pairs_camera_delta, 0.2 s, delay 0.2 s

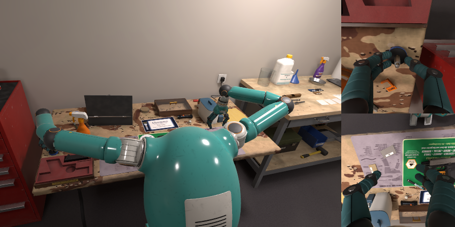R 285 70 1325, -9 83 54, -96 8 -28, 76, tips 0 -47 146, 12 46 147, -12 46 147. L -685 203 1246, -10 83 54, -96 6 -27, 27, tips 0 23 145, 12 -21 146, -12 -22 147. Base. Camera 943, 9 -83 -54

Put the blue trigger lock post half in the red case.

R: position x=+0 y=+0 z=+0 grip=+1 thumb thumb_x=+0 thumb_y=+0 thumb_z=+0 index index_x=+0 index_y=-1 index_z=+1 middle middle_x=+0 middle_y=+0 middle_z=+0 | L: position x=+0 y=+0 z=+0 grip=-8 thumb thumb_x=+0 thumb_y=-4 thumb_z=+0 index index_x=+0 index_y=+4 index_z=+0 middle middle_x=+0 middle_y=+5 middle_z=+0 | base forward=+0 left=+0 turn_left=+0.0
